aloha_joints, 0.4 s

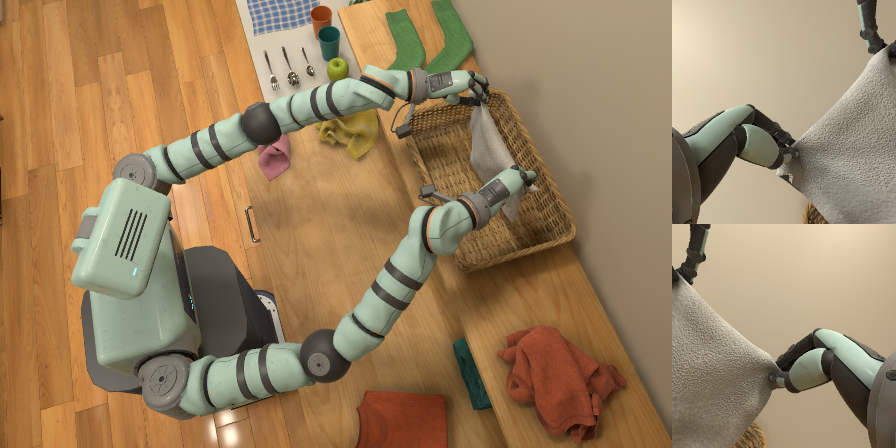R joints 109 36 -52 45 58 -45 44, 774 -103 1369, 74 15 -65, 64 13 76, 1, tips 15 32 104, 17 46 106, 5 44 106. L joints 105 27 -31 42 47 -50 35, 775 81 1368, 74 -17 -65, -64 14 -76, 0, tips 14 -31 104, 18 -45 106, 4 -42 106. Torso joints 247. Base. Camera 373 -385 2130, 8 37 -93, 96 -29 -4
[1.834, 0.474, -0.534, 0.725, 0.819, -0.872, 0.614, 0.00, 0.014, -0.031, 0.104, 0.018, -0.045, 0.106, 0.004, -0.042, 0.106, 1.896, 0.627, -0.906, 0.788, 1.016, -0.786, 0.764, 0.01, 0.015, 0.032, 0.104, 0.017, 0.046, 0.106, 0.005, 0.044, 0.106, 0.247, 0.000, 0.000, 0.000]

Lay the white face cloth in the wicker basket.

[1.787, 0.468, -0.531, 0.759, 0.842, -0.948, 0.640, 0.00, 0.016, -0.055, 0.093, 0.015, -0.025, 0.097, 0.004, -0.032, 0.101, 1.868, 0.639, -0.952, 0.819, 1.084, -0.832, 0.782, 0.00, 0.016, 0.055, 0.094, 0.016, 0.028, 0.097, 0.004, 0.034, 0.101, 0.247, 0.000, 0.000, 0.000]
